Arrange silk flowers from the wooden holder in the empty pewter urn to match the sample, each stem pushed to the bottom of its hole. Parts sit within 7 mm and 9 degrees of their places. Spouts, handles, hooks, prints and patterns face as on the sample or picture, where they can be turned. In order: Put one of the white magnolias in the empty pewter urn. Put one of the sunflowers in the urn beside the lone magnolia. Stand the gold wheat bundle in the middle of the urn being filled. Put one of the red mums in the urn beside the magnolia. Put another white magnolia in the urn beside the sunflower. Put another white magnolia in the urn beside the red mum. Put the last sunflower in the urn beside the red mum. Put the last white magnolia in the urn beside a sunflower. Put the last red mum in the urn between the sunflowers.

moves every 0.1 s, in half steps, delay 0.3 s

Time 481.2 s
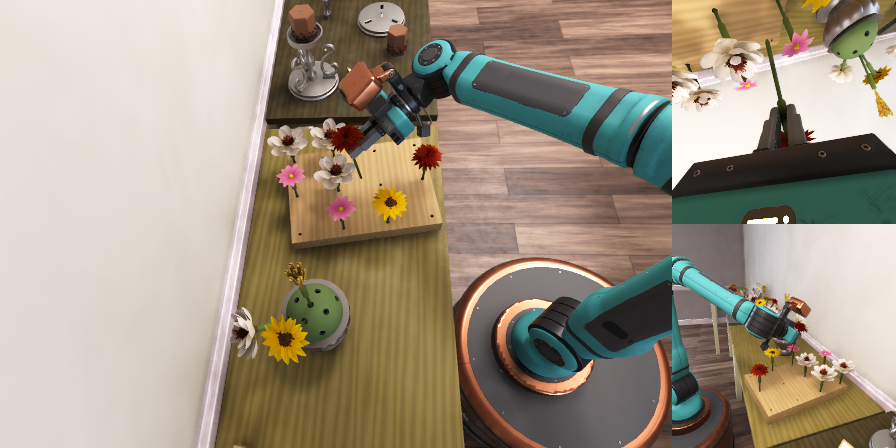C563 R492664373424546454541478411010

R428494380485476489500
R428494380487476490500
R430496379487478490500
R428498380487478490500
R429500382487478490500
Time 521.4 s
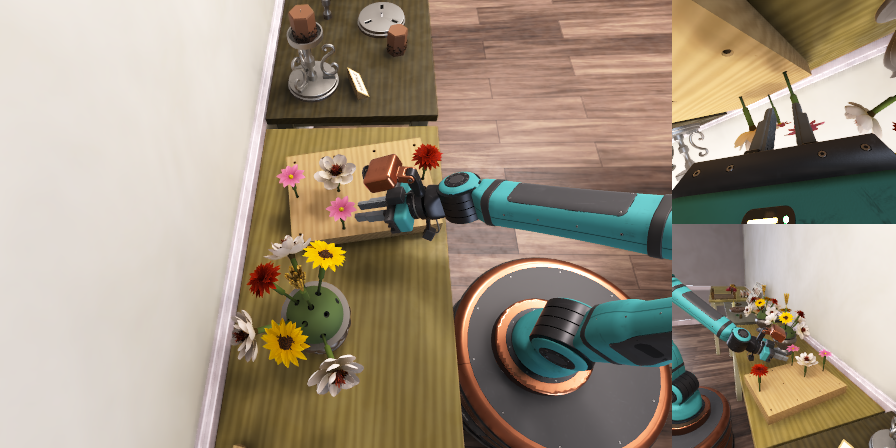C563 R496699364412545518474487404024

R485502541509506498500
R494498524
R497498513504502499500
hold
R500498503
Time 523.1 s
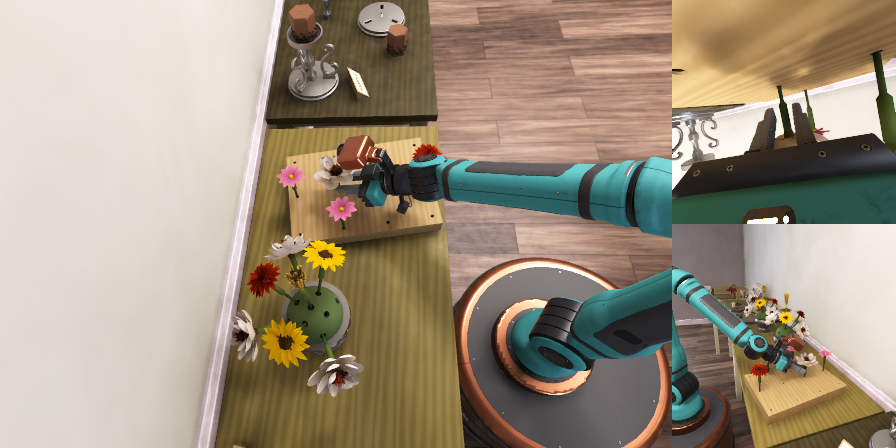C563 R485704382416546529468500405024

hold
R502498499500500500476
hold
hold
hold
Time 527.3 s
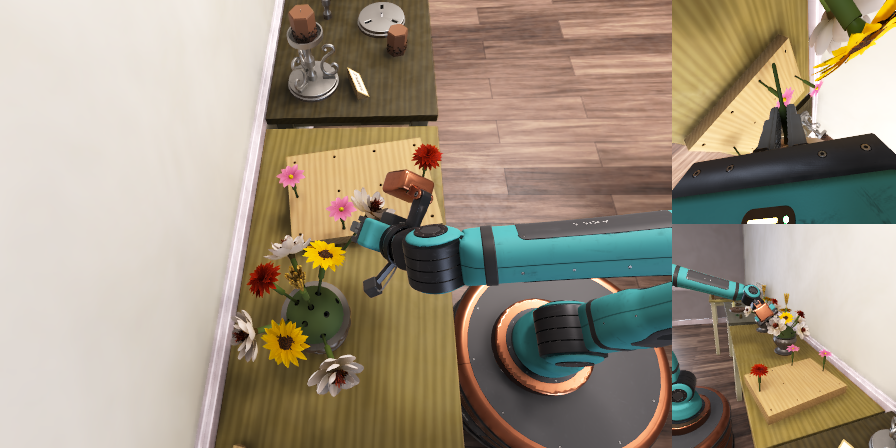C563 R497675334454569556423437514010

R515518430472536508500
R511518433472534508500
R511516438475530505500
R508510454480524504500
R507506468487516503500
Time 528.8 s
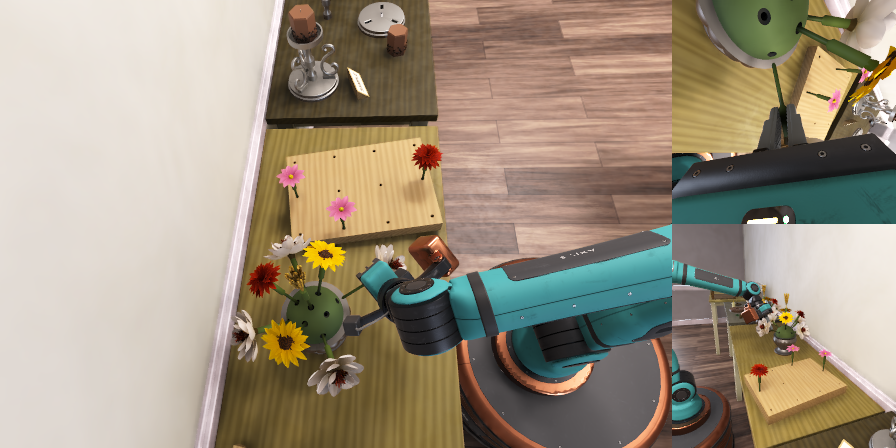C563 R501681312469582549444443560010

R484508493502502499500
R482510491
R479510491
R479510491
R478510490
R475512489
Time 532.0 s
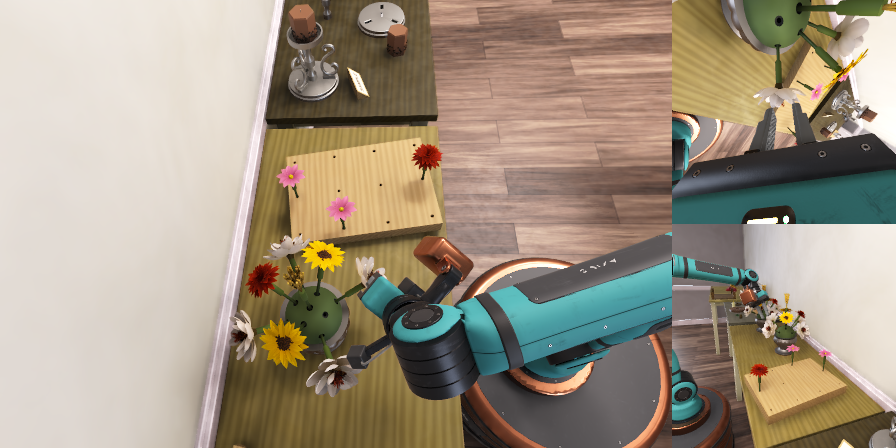C563 R507664305478579558428447544024

R550552615524484472500
R548554613524482472500
R546556613525484474500
R546556613525482474500
R543556613525484474500
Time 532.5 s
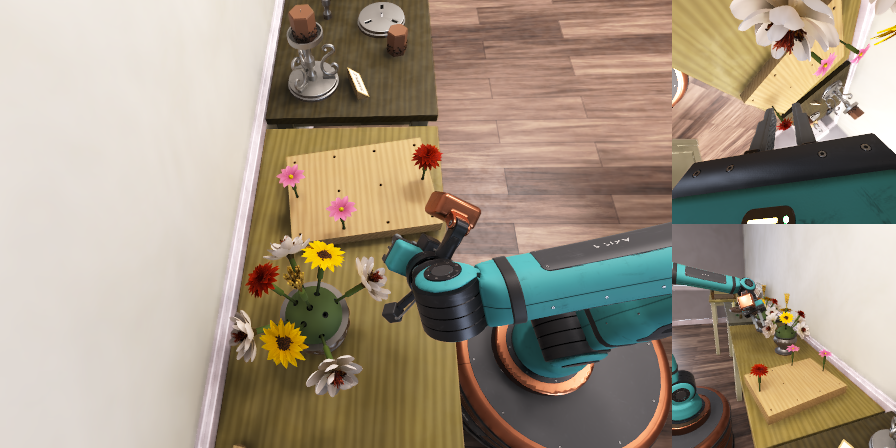C563 R519671329486571569412459525024

R543556613524484472500
R543556613524484472500
R541554611522484474500
R539552608522484476500
R533544598520486478500
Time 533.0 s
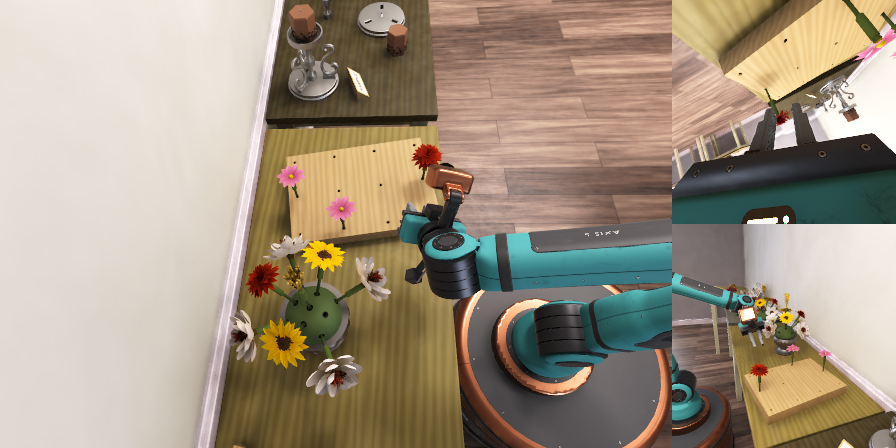C563 R529684354490561579403476507024

R528536586519486482500
R521526566514490486500
R516518547509492489500
R510510528508496494500
R506504516
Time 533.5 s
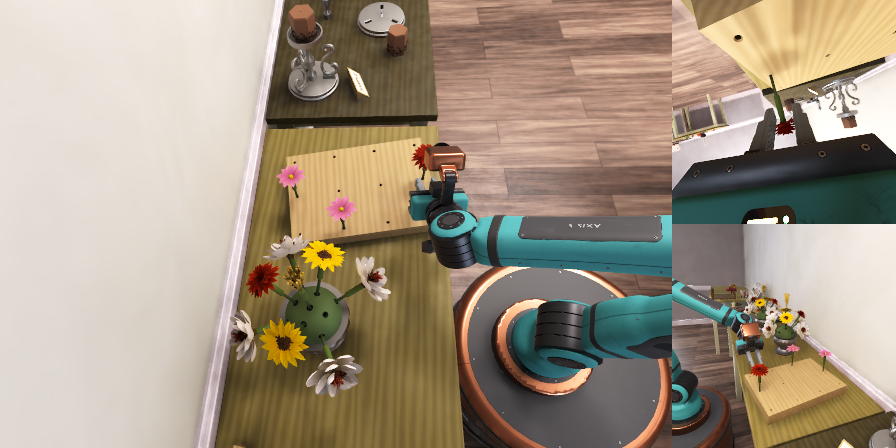C563 R537694376492550586400494494024

R504502507
hold
R503500503
hold
hold
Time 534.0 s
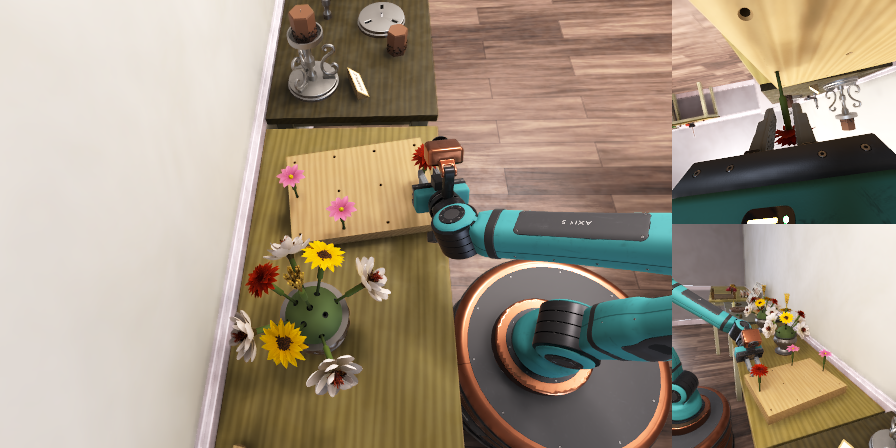C563 R539697383491546588400499490024

hold
R501502510
R498508523
R497514531
R497514531
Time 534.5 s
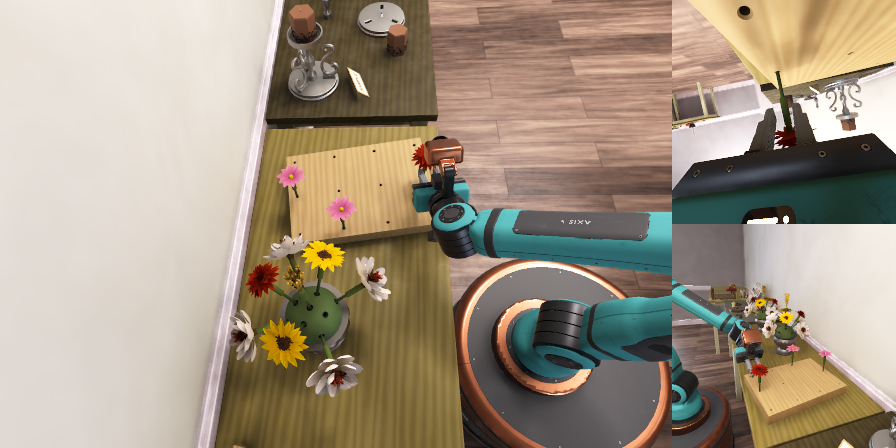C563 R539697384491546588400499490024

R500510521
R500504513
hold
hold
hold
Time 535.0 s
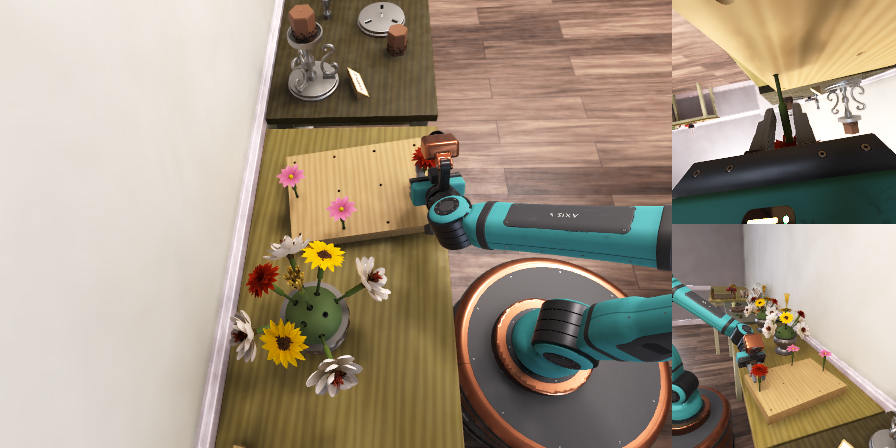C563 R538700389491546588400499490024

R502498499502500499476
hold
R501500502
hold
hold
hold
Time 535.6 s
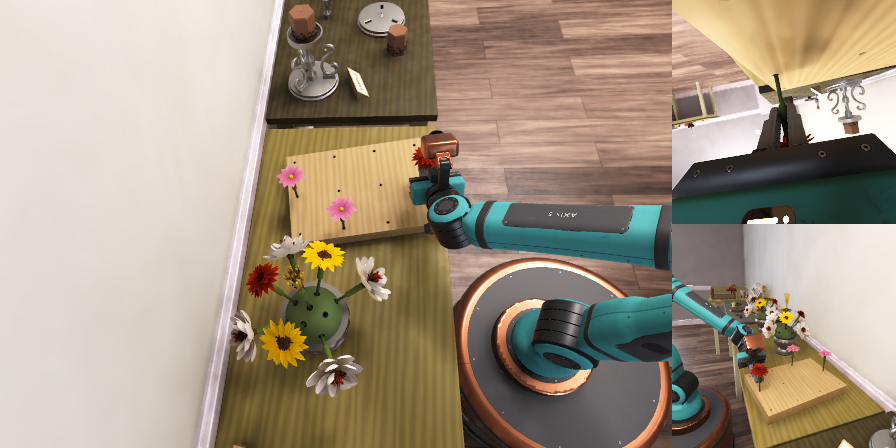C563 R538700389491546589400500490010

R500486500
R500470500
R503448500
R502434499
R499420490501496502500
R491412476503492503500
R482406450506486508500
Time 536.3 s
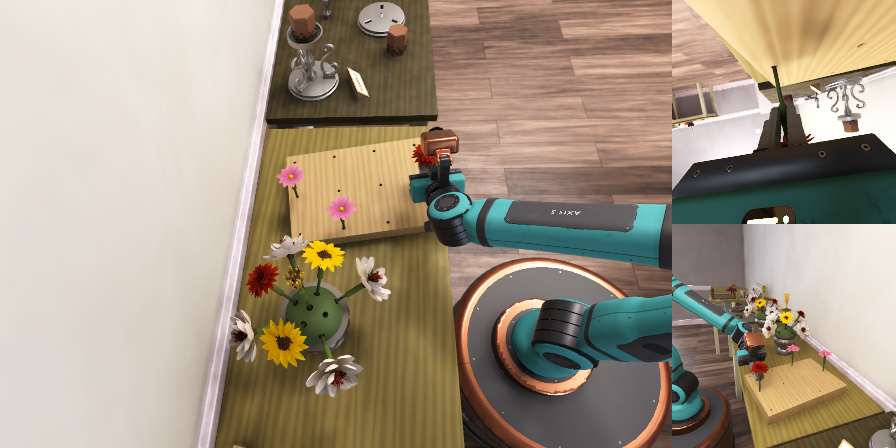C563 R538695390491546588400500490010

R469406426512478511500
R460412403514472514500
R454420392517468514500
R453426385517466517500
R451430382517466517500
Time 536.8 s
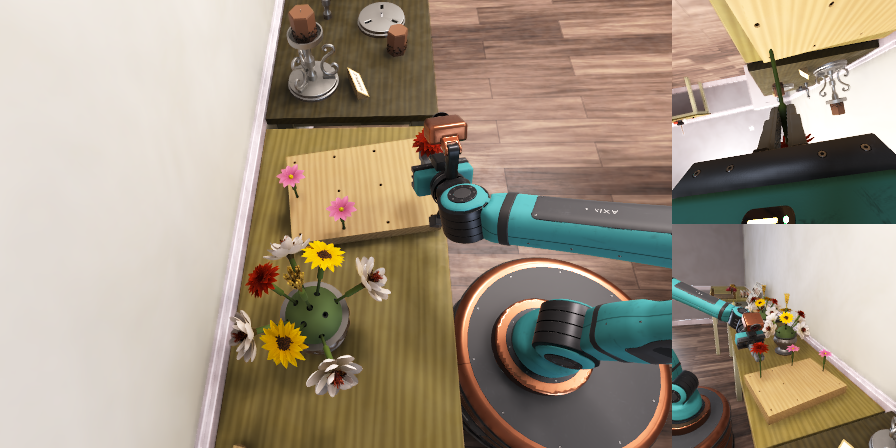C563 R535678383484543589401497483010

R451432379517464517500
R450434378519464516500
R448436376519464516500
R447438375518464519500
R447440375518464519500
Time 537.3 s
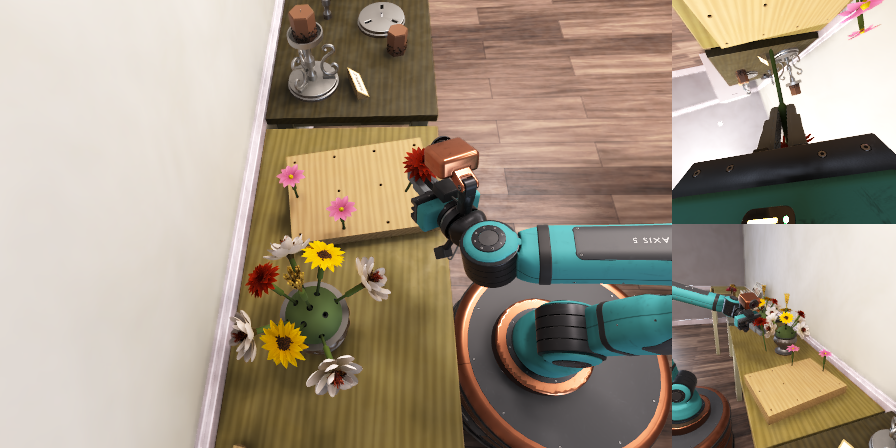C563 R525662358459528587409490460010

R447444372519462516500
R446450368519462516500
R443460367519460516500
R440484370519460513500
R438510377519462510500
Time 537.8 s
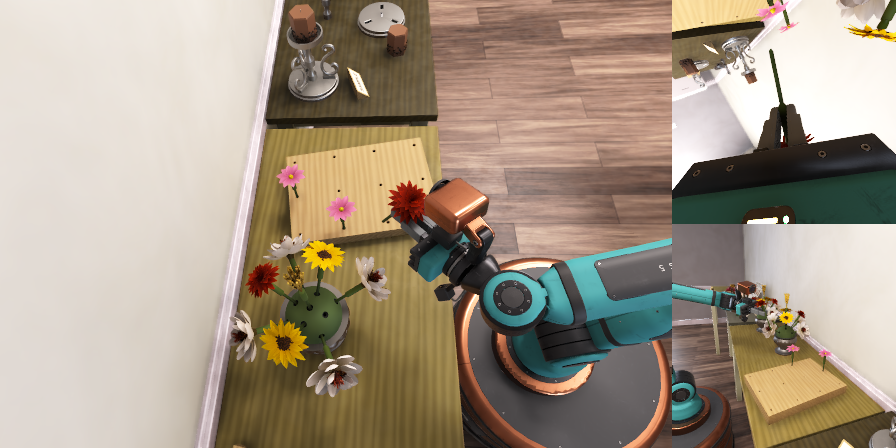C563 R514649332435510576424488436010

R437544388518464506500
R439566405517466504500
R446576423514470501500
R455572441511476501500
R468554459508484501500
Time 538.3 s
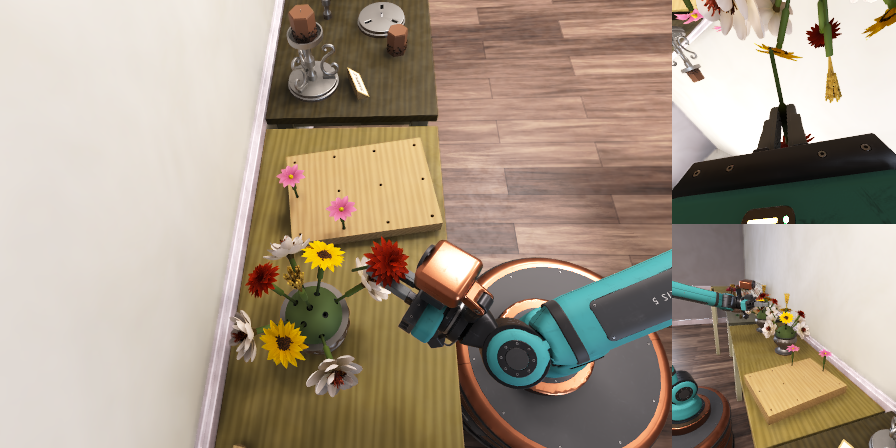C563 R500648303416494554447493416010

R481538474506488500500
R490520485
R496512493502496499500
R499504496
hold
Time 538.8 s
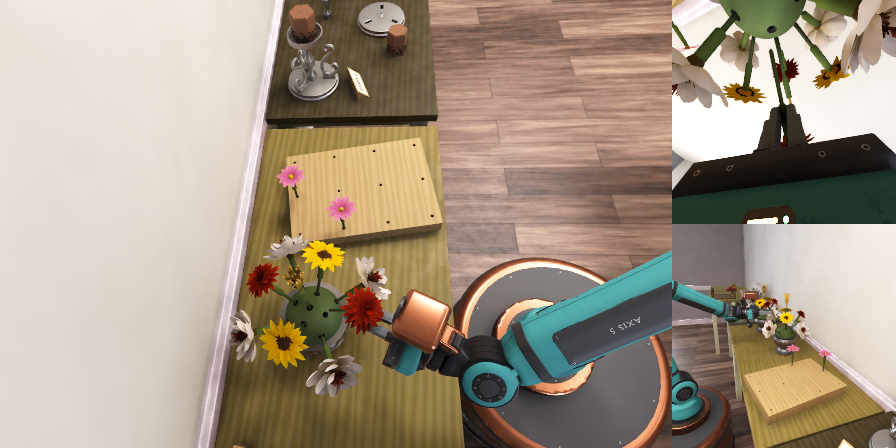C563 R491660293409490541459499409010

hold
R502498499
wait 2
R495500504499500496500
R491504505498500491500
R487510506
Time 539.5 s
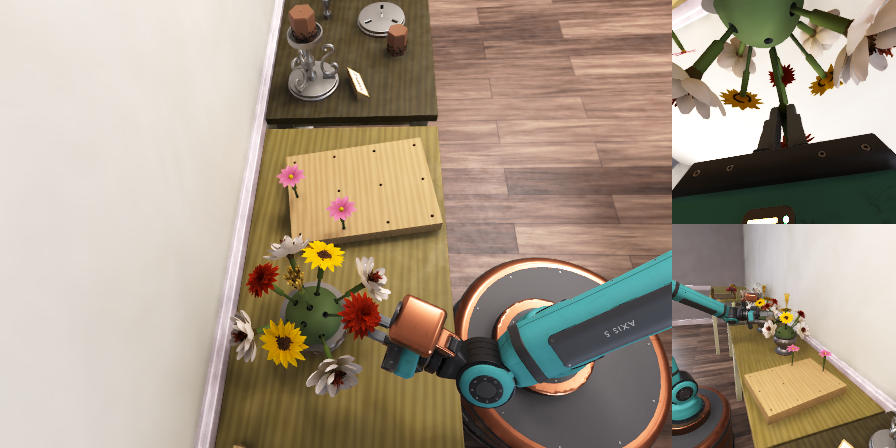C563 R491662292409490539461500408010

R487516506
R487522506499500498500
R487524506
R487526506
R485530507501500502500
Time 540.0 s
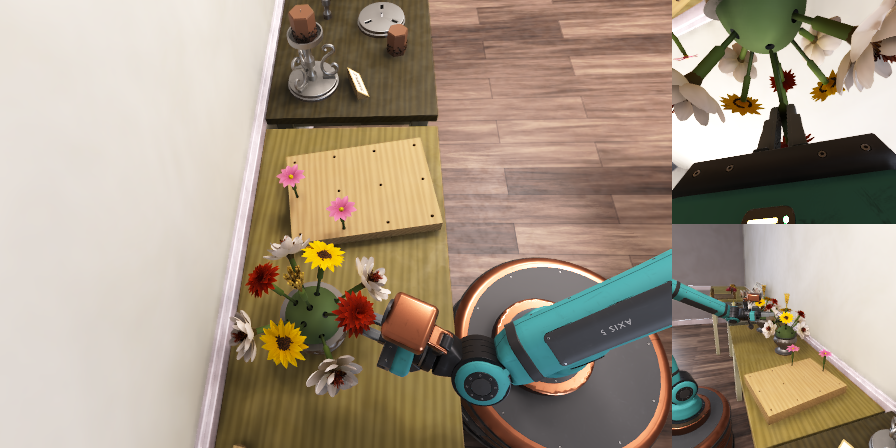C563 R488664293408494539461500408010

R484532509501500502500
R485532507501500502500
R488524505
R493514504500500500500
hold
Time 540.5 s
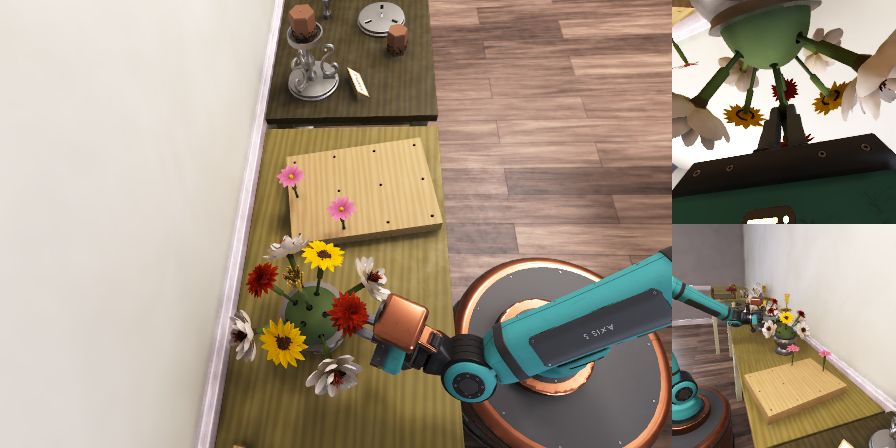C563 R485670294408493539461500408010

hold
hold
R497508503499500496514
hold
hold
hold
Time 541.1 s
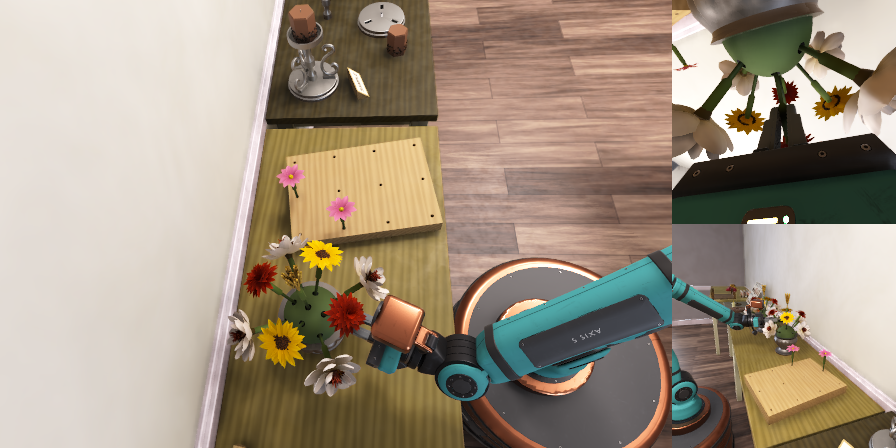C563 R484671295408490539461500408010

R510496497
R521492490
R537492485
R552496477499500498500
R565500472498500494500
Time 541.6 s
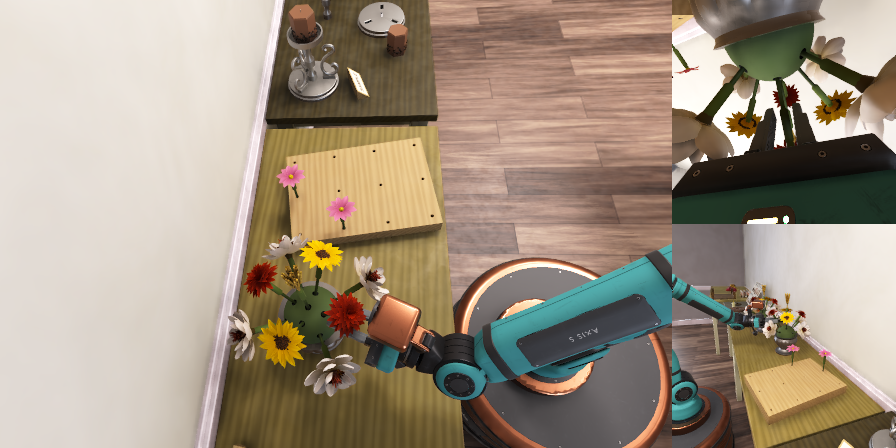C563 R484672295408492539461500408024

R572500468495502491500
R577490467493502485500
R578474468492500481500
R573462472492500481500
R564456477493498482500
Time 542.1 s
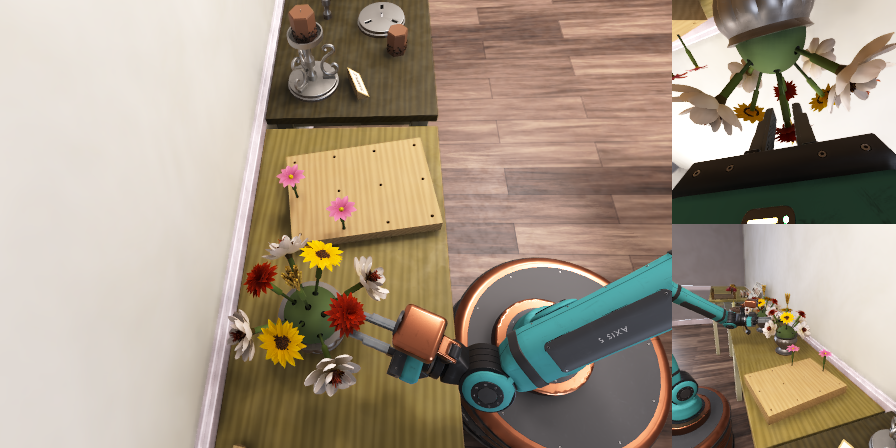C563 R495672290408495539461500408024

R548462483494498487500
R532468489495498491500
R519480495498500494500
R510488497
R506492498
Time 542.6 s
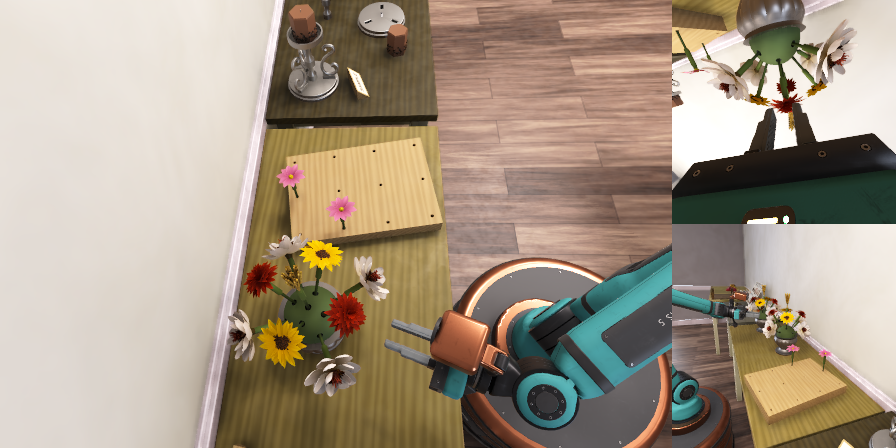C563 R509665284408509539461500408024

R504494499
hold
hold
R502498499
hold
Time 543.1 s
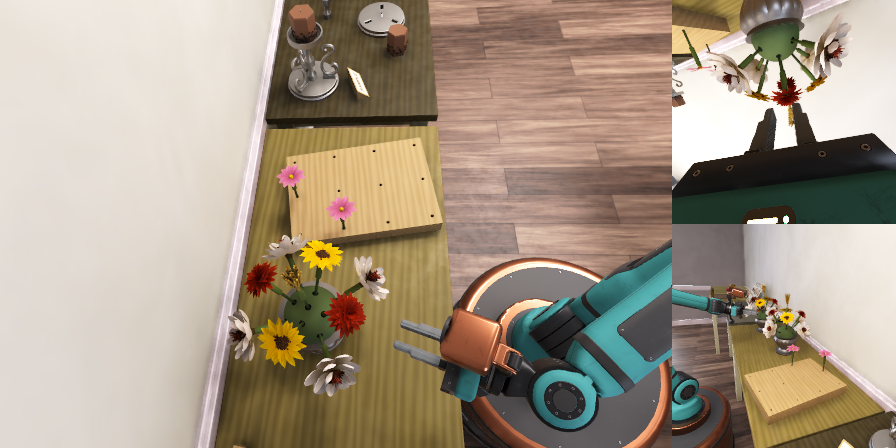C563 R512663283409512539461500408024

hold
hold
hold
hold
hold
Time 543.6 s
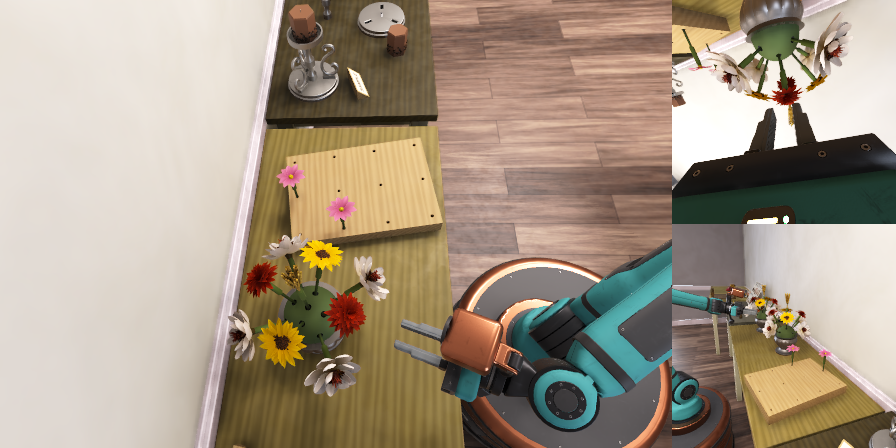C563 R512662283409512539461500408024

hold
hold
hold
hold
hold
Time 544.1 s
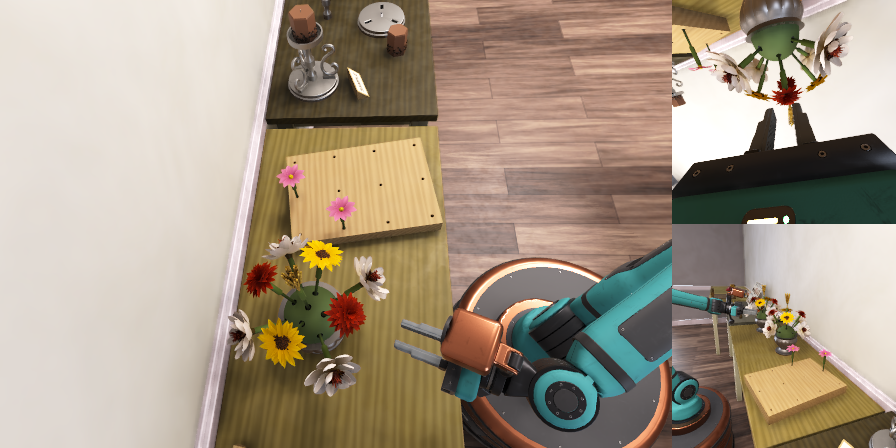C563 R512662283409512539461500408024

done
